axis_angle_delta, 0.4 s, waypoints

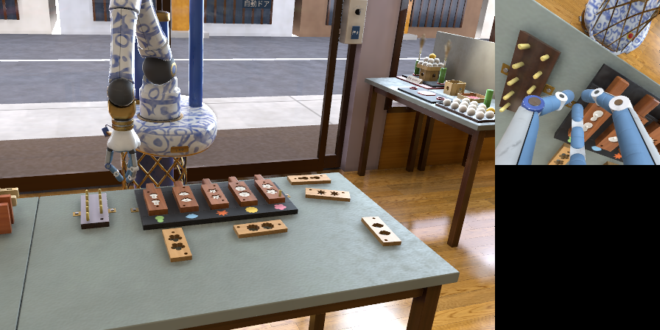R 368 -147 81, 0 0 -100, 0 100 0, 14, tips 0 -14 146, 13 8 146, -13 7 146. Base. Camera 1715 -233 664, -88 30 -37, 30 95 5

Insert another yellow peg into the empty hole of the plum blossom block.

position: -1.9 -7.3 -2.8; rotation: -0.96 0.18 -0.20 0.3; gripper: 1.4; thumb: 0.0 0.0 0.0; index: 0.1 0.0 0.0; middle: 0.0 0.0 0.0
